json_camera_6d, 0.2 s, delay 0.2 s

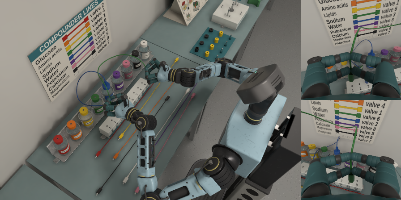R -29 -146 1338, -91 -22 36, 36 -84 40, 0, tips 19 -5 108, 19 7 108, -19 9 108, -19 -8 109. L -183 1 1210, -75 -40 52, 66 -52 55, 0, tips 19 5 108, 19 -7 109, -19 -8 109, -19 9 109. Base. Camera 1281, 1 -56 -83
{"right": {"position": [-0.029, -0.146, 1.338], "rotation": [-0.220, -0.495, -0.840, 0.362, -0.841, 0.401], "gripper": 0.000, "thumb": [0.019, -0.005, 0.108], "index": [0.019, 0.007, 0.108], "middle": [-0.019, 0.009, 0.108], "ring": [-0.019, -0.008, 0.109]}, "left": {"position": [-0.183, 0.001, 1.210], "rotation": [-0.049, -0.754, -0.655, 0.659, -0.517, 0.546], "gripper": 0.000, "thumb": [0.019, 0.005, 0.108], "index": [0.019, -0.007, 0.109], "middle": [-0.019, -0.008, 0.109], "ring": [-0.019, 0.009, 0.109]}, "base": [0.000, 0.000, 0.000]}

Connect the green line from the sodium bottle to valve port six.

{"right": {"position": [-0.084, -0.113, 1.334], "rotation": [-0.001, -0.565, -0.825, 0.523, -0.704, 0.481], "gripper": 0.000, "thumb": [0.019, 0.000, 0.104], "index": [0.019, -0.002, 0.102], "middle": [-0.019, 0.000, 0.102], "ring": [-0.019, 0.001, 0.102]}, "left": {"position": [-0.224, -0.059, 1.243], "rotation": [-0.019, -0.589, -0.808, 0.526, -0.692, 0.493], "gripper": 0.000, "thumb": [0.019, 0.000, 0.104], "index": [0.019, 0.001, 0.102], "middle": [-0.019, 0.001, 0.102], "ring": [-0.019, 0.000, 0.102]}, "base": [0.000, 0.000, 0.000]}
